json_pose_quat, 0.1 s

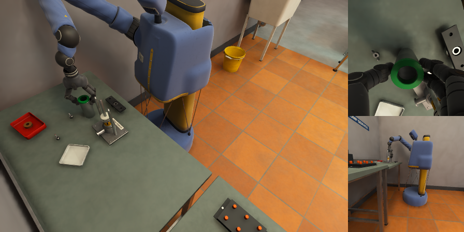R 577 44 912, -2 0 -100, -91 41 1, 48, tips 0 -35 176, 15 36 178, -15 37 178. Base. Camera 689 932 1697, -42 -50 -76, -79 61 4
{"arm": {"position": [0.577, 0.044, 0.912], "rotation": [0.006, 0.541, -0.841, -0.004], "gripper": 0.048, "thumb": [0.000, -0.035, 0.176], "index": [0.015, 0.036, 0.178], "middle": [-0.015, 0.037, 0.178]}, "base": [0.000, 0.000, 0.000]}

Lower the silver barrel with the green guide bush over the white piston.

{"arm": {"position": [0.578, 0.044, 0.939], "gripper": 0.033, "thumb": [0.000, -0.012, 0.170], "index": [0.015, 0.019, 0.174], "middle": [-0.015, 0.019, 0.174]}}
